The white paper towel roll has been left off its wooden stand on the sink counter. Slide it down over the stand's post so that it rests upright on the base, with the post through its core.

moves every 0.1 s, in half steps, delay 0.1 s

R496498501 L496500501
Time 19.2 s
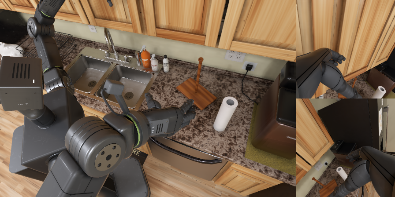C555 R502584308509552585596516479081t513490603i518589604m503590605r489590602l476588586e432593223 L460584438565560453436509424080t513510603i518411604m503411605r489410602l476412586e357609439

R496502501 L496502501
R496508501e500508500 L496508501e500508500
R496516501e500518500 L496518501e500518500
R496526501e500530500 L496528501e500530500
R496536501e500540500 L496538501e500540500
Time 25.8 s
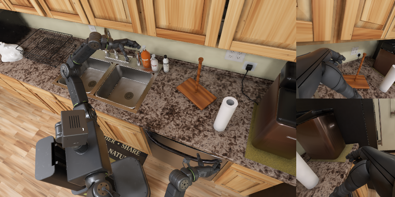C555 R547729317535551579592500460081t513490603i518589604m503590605r489590602l476588586e477744238 L459657438565560453436509424080t513510603i518411604m503411605r489410602l476412586e357681439

R555526591
R555526591499506496500
R555526591
R556526589500506497500
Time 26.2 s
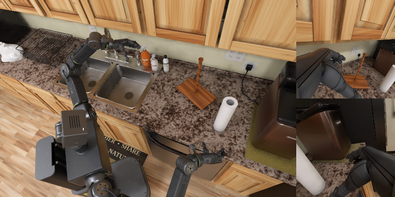C555 R557733333538550578591497458081t513490603i518589604m503590605r489590602l476588586e483747254 L459657438565560453436509424080t513510603i518411604m503411605r489410602l476412586e357681439

R556526589500506497500
R554526586
R550526579500504497500
R539520561500504497500e515480567
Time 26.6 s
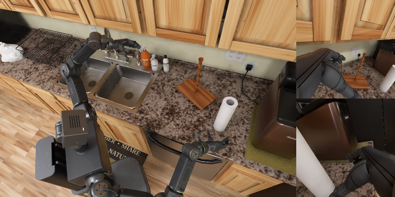C555 R566737349540549577590496456081t513490603i518589604m503590605r489590602l476588586e487746271 L459657438565560453436509424080t513510603i518411604m503411605r489410602l476412586e357681439

R529514544e512476546
R517508522e509480525
R508504506e504488510
R501500499500502500500
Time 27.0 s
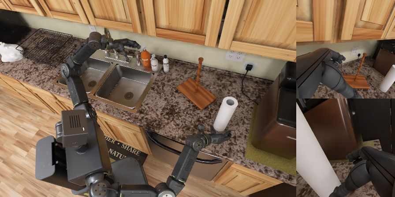C555 R571740357542549577589495455081t513490603i518589604m503590605r489590602l476588586e488743276 L459657438565560453436509424080t513510603i518411604m503411605r489410602l476412586e357681439

hold
hold
hold
hold
hold
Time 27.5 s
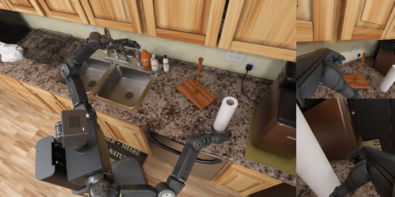C555 R571740356542549576589495454081t513490603i518589604m503590605r489590602l476588586e488743276 L459657438565560453436509424080t513510603i518411604m503411605r489410602l476412586e357681439

R496498498
hold
hold
R497500500
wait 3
R502504509
R507510520e505488520
R515520538e508474533
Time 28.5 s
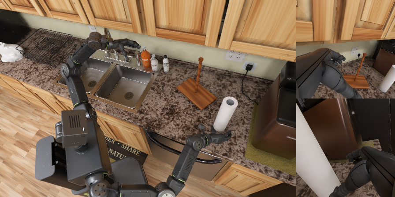C555 R572740357542549576589495454081t513490603i518589604m503590605r489590602l476588586e488743277 L459657438565560453436509424080t513510603i518411604m503411605r489410602l476412586e357681439

R520528549e508468544
R523532558e506466560
R524534559e499472571
R524536559e494476583
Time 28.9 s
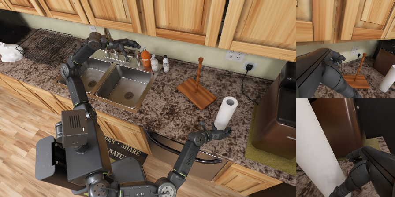C555 R576745366542549576589495455081t513490603i518589604m503590605r489590602l476588586e490737286 L459657438565560453436509424080t513510603i518411604m503411605r489410602l476412586e357681439

R523536558e489474589
R519528548e486476583
R512518535e487478566
R505510517
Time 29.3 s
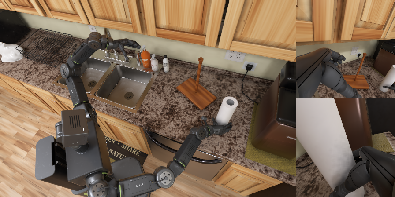C555 R580751375542549576589495455081t513490603i518589604m503590605r489590602l476588586e488734299 L459657438565560453436509424080t513510603i518411604m503411605r489410602l476412586e357681439

hold
hold
hold
hold
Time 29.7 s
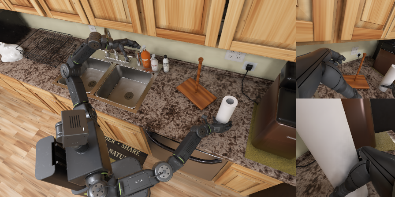C555 R580752377542549576589495454081t513490603i518589604m503590605r489590602l476588586e487733301 L459657438565560453436509424080t513510603i518411604m503411605r489410602l476412586e357681439

Rt500505501i500495501m500494500r500494500l500496502
Rt500511501i500489501m500489500r500489500l500492504
Rt500511501i500488501m500488500r500488500l500492504
Rt500506500i500495500m500494500r500495500l500494503
Rt500498500i500502500m500495500r500495500l500495502
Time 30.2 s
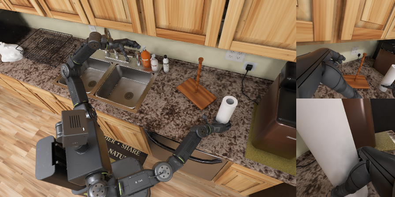C555 R580752377542549576589495454068t513498604i518579605m503578605r490578602l476580590e487733301 L459657438565560453436509424080t513510603i518411604m503411605r489410602l476412586e357681439

Rt500506501i500498500m500499500r500495500l500495502
Rt500514501i500492501m500498500
Rt501523500i500488501m500497500r500498500
Rt501522500r500497500
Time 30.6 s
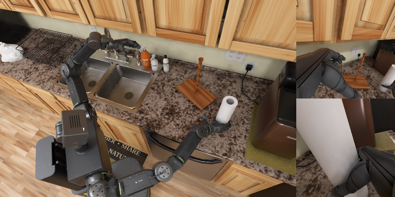C555 R580752377542549576589495454064t513500605i518577606m503576605r489576602l476575592e487733301 L459657438565560453436509424080t513510603i518411604m503411605r489410602l476412586e357681439

Rt500522499i500490500m500496499r500496500l500499500
Rt500520499i500490500m500496499r500495500
Rm500496500
Rm500496500r500494500
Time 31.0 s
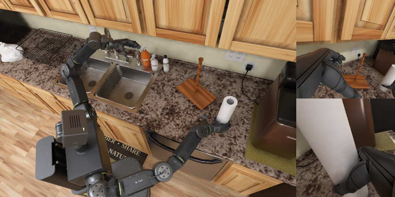C555 R580752377542549576589495454057t513505605i518574605m503575605r489575602l477574592e487733301 L459657438565560453436509424080t513510603i518411604m503411605r489410602l476412586e357681439

Rt500514499i500494500m500497500
Rt500508500i500497500m500499500r500498500
Rt500504500i500499500m500501500
Rt499502500i500501500
Rt499500500i500502500m500502500
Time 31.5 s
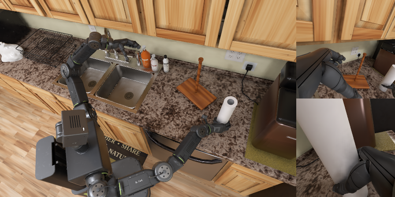C555 R580752377542549576589495454056t513505605i518574605m503575605r489575602l477574592e487733301 L459657438565560453436509424080t513510603i518411604m503411605r489410602l476412586e357681439

Rt499499500r501499500
Rt500499500i500502500
Rt500502500i500499500r500499500
Rt501507500i500496500m500499500
Rt501514500i500493501m500497500r500498500
R497496497t501517500i500492501m500496500r500497500
R497488497t500511500i500496501m500498500r500498500e500490503 L499490499e503490500
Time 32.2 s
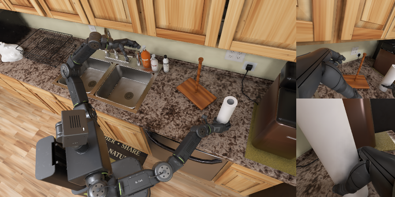C555 R580752377542549576589495454057t513505605i518574606m503575605r489575602l477574592e487733301 L459657438565560453436509424080t513510603i518411604m503411605r489410602l476412586e357681439

R496474498t500509500i500494500m500496500l500496500e500476503 L497476497e503476500
R496458498t500507500i500495500m500497500r500497500e498460504 L496460498e501458499
R496444498e500448503 L496444498e503446497
R497436497t500505500i500498500m500499500r501499500e500444503 L496438498e504440496
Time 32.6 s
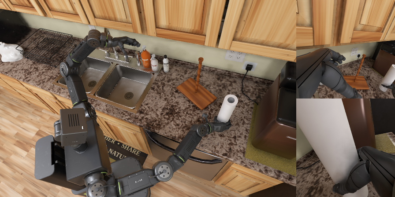C555 R580745377542549576589495454055t513505605i518573605m503573605r489574602l477570592e487727301 L459649438565560453436509424080t513510603i518411604m503411605r489410602l476412586e357676439

R497440497t500504500e500444503 L499440499e506442497
R497442497t500503500i500499500e498446504 L499444499e503444497
R496446498m501500500r500499500e498446504 L499448499e503446500
R496444498t500503500i500499500m500501500e498444504 L496444498e501444499
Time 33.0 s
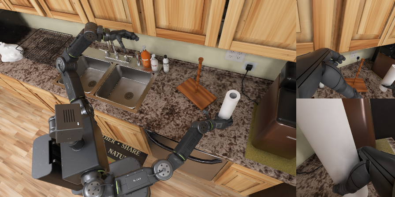C555 R581736376542549576589495454057t513504605i518573605m503574605r490575602l477570592e487718300 L460641438564560453436509424080t513510603i518411604m503411605r489410602l476412586e357666438

R496446498t500502500i499500500e498446504 L496446498e501446501
R496444498m500499500e498444507 L496444498e503444500
R497448500t500502500m500499500e498446507 L497450497e500448503
R497460500t500502500i501500500e497454508 L499462499e498458504
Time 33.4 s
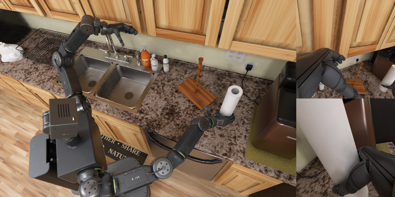C555 R580727376542549576589495454058t512503605i517574605m504574605r490575602l477570592e487709301 L459632438565560453436509424080t513510603i518411604m503411605r489410602l476412586e357657439

hold
Rt500502500 L497492500
hold
R497496497
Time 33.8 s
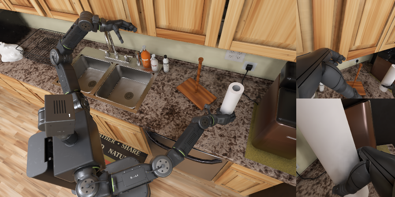C555 R580725377542549576589495454059t512503604i518574605m504574605r490575602l477570592e487705301 L459629438565560453436509424080t513510603i518411604m503411605r489410602l476412586e357654439

hold
hold
hold
L494514500t500495501i500505501m500506500r500506500l500504502
L493534501500498500500t500489501i500511501m500511500r500511500l500508504
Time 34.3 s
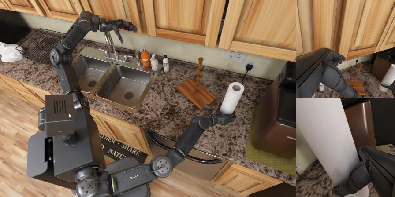C555 R580725376542549576589495454059t512502604i518574605m504574605r490575602l477570592e487705301 L459629438565560453436509424080t513510603i518411604m503411605r489410602l476412586e357654439

L490564504499494501500t500489501i500512501m500512500r500512500l500508504
L488588505499492501500t500491500i500508500m500507500r500506500
L485612508497492503500t500488501i500505501r500505500l501505502
L488628508497490503500t500499500i500501500m500502500r500502500l500499500
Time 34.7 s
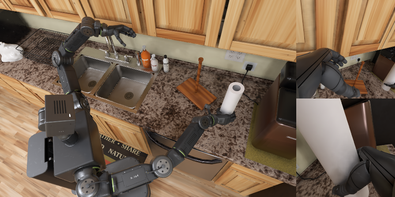C555 R580725376542549576589495454060t512502604i518575605m504574605r490575602l477570592e487705301 L458641439566560454438508422062t513498605i518424606m503423605r490422602l476421590e354666444

L495636507497490503500t500495500i500502500r500504500l500503501
L507638505497490503500t501480497i500510499m500506499l500503501e556674533
L521634502498490504500t500501500i500499500m500502500e544646516
Rt501503500 L531630504498488504500t500498500i500502500m500504500e521604500
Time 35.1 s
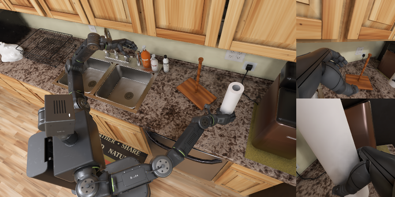C555 R580725377542549576589495454060t512502604i518575605m504574605r490575602l477570592e487705301 L458664440568560457443506418044t513485604i518430606m503426605r490426602l477424591e362695450

L539618505498490504500t499511501i500496500m500500501e503566494
L547608504499492501500e497534494
L558598504499494501500t500505500m500499500e497504500
L568590506499494501500e510480505
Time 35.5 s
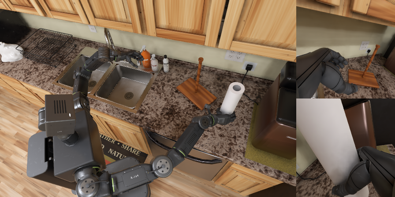C555 R580725376542549576589495454060t513502604i518575605m504574605r490575602l477570592e487705301 L466684442569560460448504415053t512493605i518427606m503427606r490426602l477425592e362704449

L575582508499494501500e529486509
L579576507499494501500e559526506
Rt500503500 L583570506
L591564502501496501500
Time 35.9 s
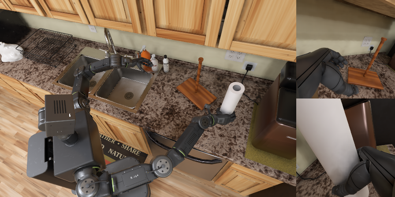C555 R580725376542549576589495454060t513502604i518575605m504574605r490575602l477570592e487705301 L479698443570560462450503413055t513495605i518427606m503427605r490426602l477425592e370707450

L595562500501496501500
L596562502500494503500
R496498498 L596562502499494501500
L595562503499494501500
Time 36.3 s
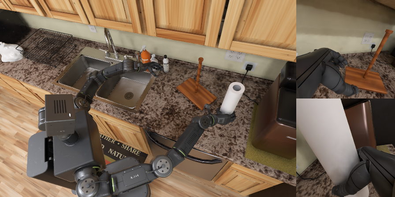C555 R581725376542549576589495454060t513502604i518575605m504574605r490575602l477570592e487705301 L495710444570561463452502412055t513495605i518427606m503427605r490426602l477425592e387719447

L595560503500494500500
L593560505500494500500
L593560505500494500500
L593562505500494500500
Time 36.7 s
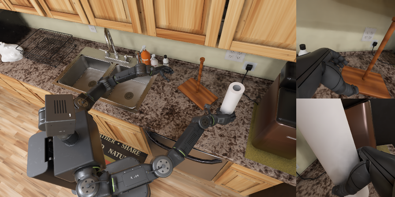C555 R581725377542549576589495454060t513502604i518575605m504574605r490575602l477570592e487705301 L512720444571561464454501411055t513495605i518427606m503427605r490426602l477425592e402726441

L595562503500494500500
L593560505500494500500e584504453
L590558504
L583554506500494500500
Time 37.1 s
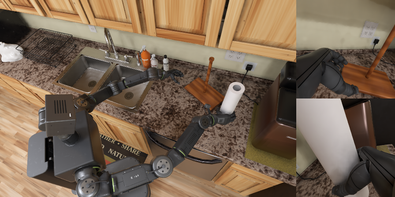C555 R581725377542549576589495454060t513502604i518575605m504574605r490575602l477570592e487705301 L529731445571561466457500410055t513495605i518427606m503427605r490426602l477425592e416728433

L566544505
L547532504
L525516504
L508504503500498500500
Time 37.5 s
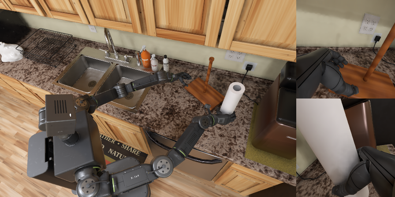C555 R581725376542549576589495454060t513502604i518575605m504574605r490575602l477570592e487705301 L540739445572561467458500409055t513495605i518427606m503427605r490426602l477425592e424727427

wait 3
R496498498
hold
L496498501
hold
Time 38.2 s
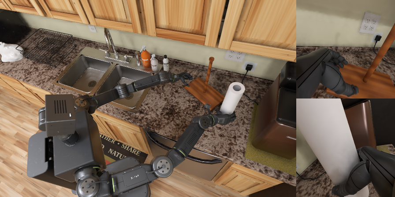C555 R581725376542549576589495454060t513502604i518575605m504574605r490575602l477570592e487705300 L541739446572561467459500409055t513495605i518427606m503427605r490426602l477425592e425726427

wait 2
L500504494503502503500
L505510485508506506500
L513518472514510509500
L519526464518514514500
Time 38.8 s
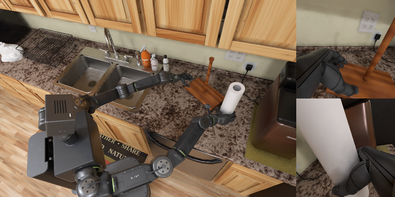C555 R581725376542549576589495454060t513502604i518575605m504574605r490575602l477570592e487705300 L542741444569565468456502410055t513495605i518427606m503427605r490426602l477425592e426726426

L526536455523518517500
L531542448526522520500
L534546442527522521500
L533544444527522521500
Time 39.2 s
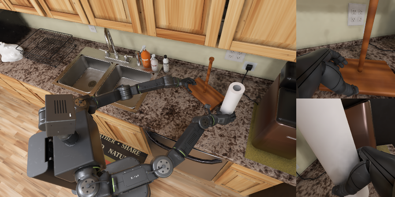C555 R581725376542549576589495454060t513502604i518575605m504574605r490575602l477570592e487705300 L548750435556578471444510418055t513495605i518427606m503427605r490426602l477425592e433724421

L526540452525520518500
L520534463521516514500
L512532478
L508532490507504505500
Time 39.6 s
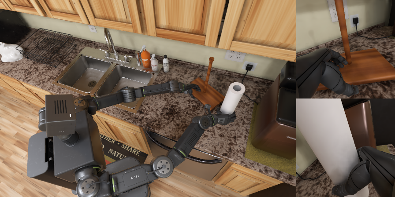C555 R581725376542549576589495454060t513502604i518575605m504574605r490575602l477570592e487705300 L551756429548584475436514424055t513495605i518427606m503427605r490426602l477425592e439721414

L503530497
L500526500
L496522498
L494520500
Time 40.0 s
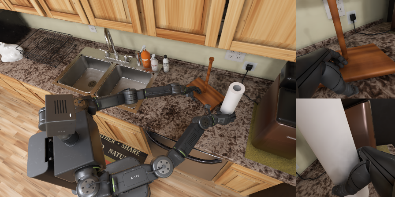C555 R581725376542549576589495454060t513502604i518575605m504574605r490575602l477570592e487705300 L552760429547585476436514425055t513495605i518427606m503427605r490426602l477425592e441721411

hold
hold
Lr498502501
Lr498503501
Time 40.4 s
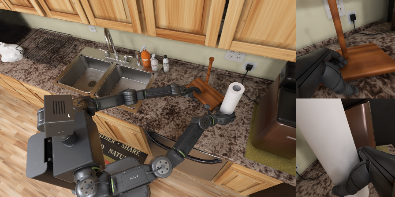C555 R580724376542549576589495454060t513502604i518575605m504574605r490575602l477570592e487705301 L552761429548585477436516425055t513495605i518427606m503427605r491425601l477425592e442721410

hold
hold
L489510491r497503502
L480510481
L468510467
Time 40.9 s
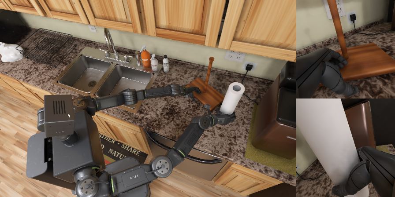C555 R580725376542549576589495454060t513502604i518575605m504574605r490575602l477570592e487705301 L552761428548585478436516425055t513495605i518427606m503427605r491423602l477425592e440722411

L457510455r497508501e456540532
L446508446r496512501
L442508442r496514501
L442508439r497515501
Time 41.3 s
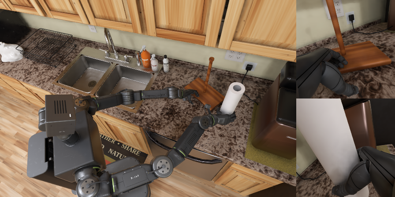C555 R581725376542549576589495454060t513502604i518575605m504574605r490575602l477570592e487705301 L544761420548585478436516425055t513495605i518427606m503427605r488423603l477425592e432730417

L445504439r500509500
L445498442r501499499
L443498441r501496499
L443498441r501495500
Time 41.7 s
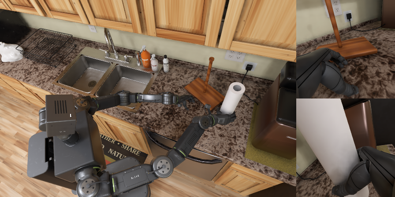C555 R581725376542549576589495454060t513502604i518575605m504574605r490575602l477570592e487705300 L537762411547585476436515424055t513495605i518427606m503427605r488430602l477425592e425736419

L445498442r501497500
L448498445e474520502
L452500449e477516502
L461500460
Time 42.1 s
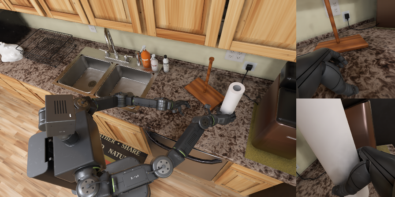C555 R581725376542549576589495454060t513502604i518575605m504574605r490575602l477570592e487705301 L528762401547585476436514424055t513495605i518427606m503427605r489426602l477425592e420740419

L470500470
L481498482
hold
hold
